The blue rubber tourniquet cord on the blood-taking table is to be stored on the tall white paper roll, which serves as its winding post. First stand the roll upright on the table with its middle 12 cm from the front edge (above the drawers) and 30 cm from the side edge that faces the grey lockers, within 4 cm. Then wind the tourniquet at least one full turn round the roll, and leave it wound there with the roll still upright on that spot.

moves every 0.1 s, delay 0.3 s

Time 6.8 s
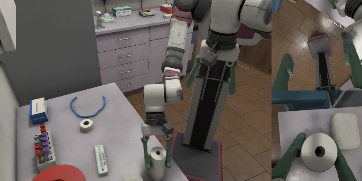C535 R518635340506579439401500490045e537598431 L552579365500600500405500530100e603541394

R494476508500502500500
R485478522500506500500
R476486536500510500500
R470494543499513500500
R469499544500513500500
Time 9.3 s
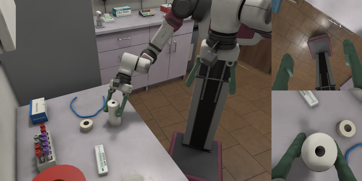C535 R476635400470578446413500549045e515611484 L553579366500600500405500530100e603541394

hold
R500500500
hold
hold
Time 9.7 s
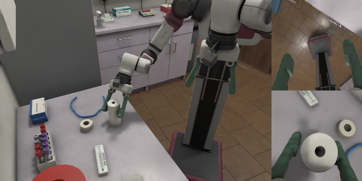C535 R475635400469578446413500549066e515611484 L552579366500600500405500530100e603541394

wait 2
R504489507
R509477515
R511470522501499500500
R510470526503498501490
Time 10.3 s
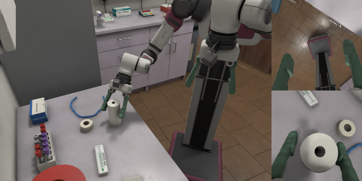C535 R476634401470578446413500549075e515611484 L552579365500600500405500530100e603541394

R503479530507495502500
R493491531511491504481
R485502529514489505500
R482509525514489505477
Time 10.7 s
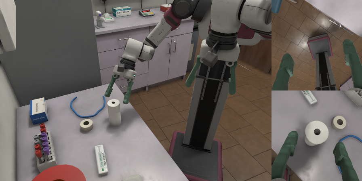C535 R479622411469579448412497547075e509606492 L553579366500600500405500530100e603541394

R481512522514489504500
R482513521515489503488
R484515521515488501500
R485517519514488499495
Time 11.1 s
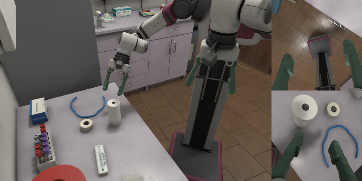C535 R473624423470586459406482531049e498592504 L552579366500600500405500530100e603541394

R487519517513489496500
R489520514513489494500
R491520513513489493500
R493520511513490492500
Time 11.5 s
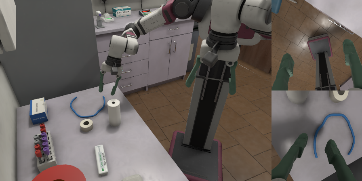C535 R465631431476594474403478509038e493585506 L553579366500600500405500530100e603541394

R494519509512491491500
R495517508510492491497
R497512506507494493500
R499508504505496496500
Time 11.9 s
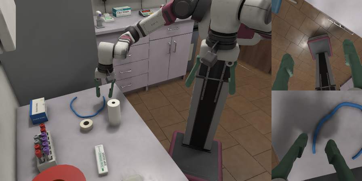C535 R461640437490599491401490490038e493587499 L552579366500600500405500530100e603541394

hold
hold
hold
hold
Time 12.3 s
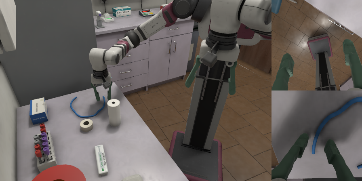C535 R460645439500600500402500481035e493590492 L552579365500600500405500530100e603541394

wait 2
R501501501
R502503502
R502504502
R502504502
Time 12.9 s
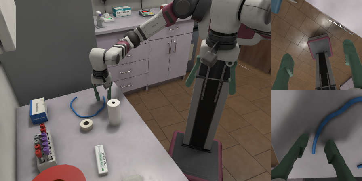C535 R460645439500600500402500481035e494591491 L552579366500600500405500530100e603541394

R502505502
R501505501
R501505500
R501506500
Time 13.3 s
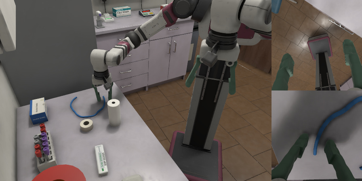C535 R461647440500600500402500481035e495592492 L552579366500600500405500530100e603541394

R500506500
R500505500
R500500500
hold
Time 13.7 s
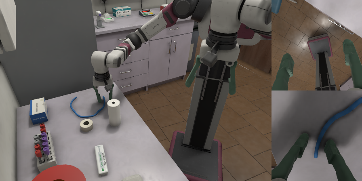C535 R461649440500600500402500481035e496593492 L552579366500600500405500530100e603541394

hold
hold
hold
hold
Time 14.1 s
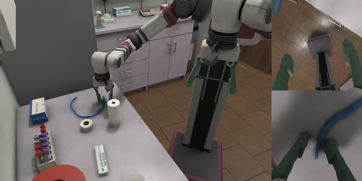C535 R461649440500600500402500481035e496593492 L553579366500600500405500530100e603541394

R500500500500500500465
hold
hold
hold
hold
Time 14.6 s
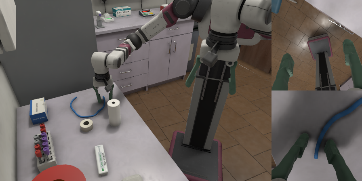C535 R461649440500600500402500481035e496593492 L553579366500600500405500530100e603541394

hold
hold
hold
hold
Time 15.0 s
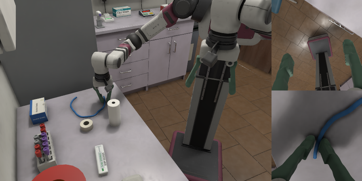C535 R461649440500600500402500481006e496593492 L552579365500600500405500530100e603541394

hold
R500499500
R500495500
R500490500
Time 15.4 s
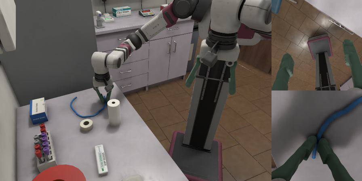C535 R461649440500600500402500481004e496593492 L552579366500600500405500530100e603541394

R500484500
R501481500
R501487501
hold
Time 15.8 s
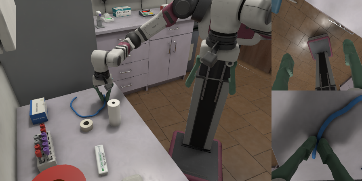C535 R461646440500600500402500481004e495592492 L552579365500600500405500530100e603541394

hold
hold
hold
hold
hold
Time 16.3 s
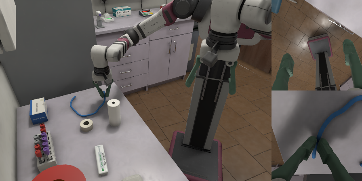C535 R461642440500600500402500481004e492588494 L552579366500600500405500530100e603541394

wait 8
R499491497499500504500
R498482493498499509500
R497475491497498513500
R497470490496497515500
R497467489496497517500
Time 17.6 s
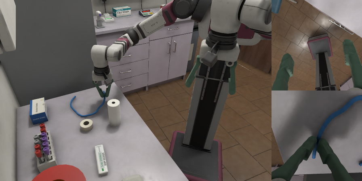C535 R461641440497600500402497481004e492588495 L552579365500600500405500530100e603541394

R497467487496497517500
R497468485496497517500
R498470482496497517500
R499474475496496517500
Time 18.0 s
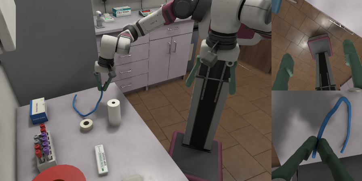C535 R460628435475597493406474478004e491585497 L553579366500600500405500530100e603541394

R501479469496496517500
R505485461495495517500
R511491456495494517500
R523497463496494515500
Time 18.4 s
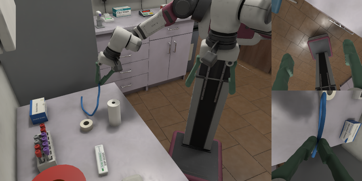C535 R459615427452587485417450476004e494591491 L552579366500600500405500530100e603541394

R535502477497495512500
R543506497498497507500
R546510514
R543515521501500498500
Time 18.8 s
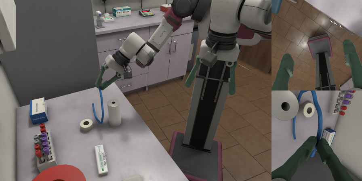C535 R464610410435572474433430475004e513608471 L552579365500600500405500530100e603541394

R537522521503499494500
R525533517505499490500
R514541513506498486500
R507545511507498484500
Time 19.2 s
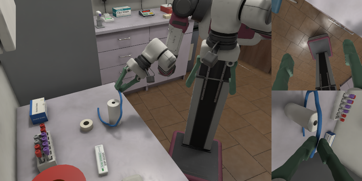C535 R483614414432567471438426474004e540618469 L553579366500600500405500530100e603541394

R504544511507498484500
R502540511507496484500
R499535511506493485500
R492525510506489489500
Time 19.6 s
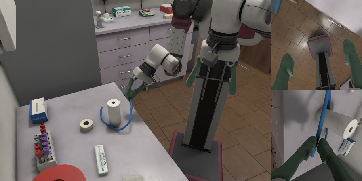C535 R491630420446581476426441467004e545620476 L553579365500600500405500530100e603541394

R484513509505486492500
R481507509504484493500
R480505508504483494500
R481503505503483495500
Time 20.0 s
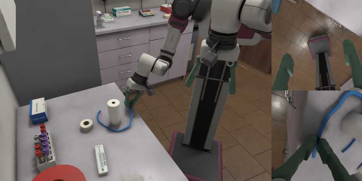C535 R490646425466592481420461453004e533618486 L553579366500600500405500530100e603541394

R482502503503483496500
R483501500503483497500
R483500497503484498500
R484499496503484498500
